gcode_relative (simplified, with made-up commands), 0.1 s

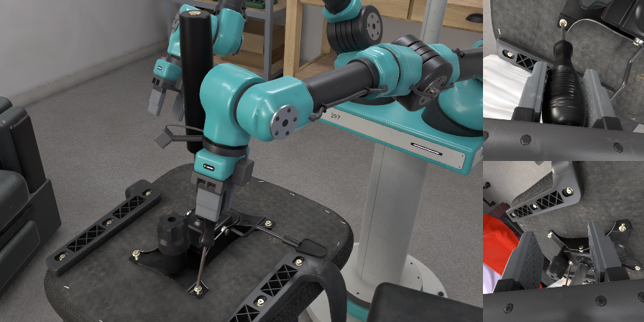R 713 -260 973, 48 -1 -88, -86 21 -47, 49. L 877 54 966, 23 -4 -97, -93 -31 -21, 34. Camera 1319 519 1450, -63 -57 -53, -67 74 0

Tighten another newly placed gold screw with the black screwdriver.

T1 G91 G1 X0.1 Y0.1 Z0.0
T2 G91 G1 X-0.9 Y0.5 Z3.1 A-0.8 B0.2 C2.1 S0.5
